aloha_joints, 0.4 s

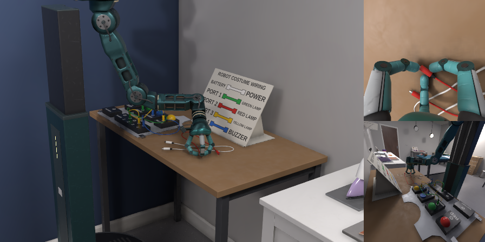R joints 34 15 74 -58 -83 -94, 339 -344 2, -13 -29 -95, 42 85 -31, 23, tips 0 -20 137, 17 10 136, -17 10 136. Torso joints 769. Base. Camera -753 -1921 825, 50 80 -33, 85 -53 0
[0.599, 0.270, 1.300, -1.014, -1.446, -1.639, 0.16, 0.000, -0.020, 0.137, 0.017, 0.010, 0.136, -0.017, 0.010, 0.136, 0.769, 0.000, 0.000, 0.000]

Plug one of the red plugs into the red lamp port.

[0.591, 0.275, 1.289, -1.015, -1.450, -1.631, 0.17, 0.000, -0.021, 0.137, 0.018, 0.010, 0.136, -0.018, 0.011, 0.137, 0.769, 0.000, 0.000, 0.000]
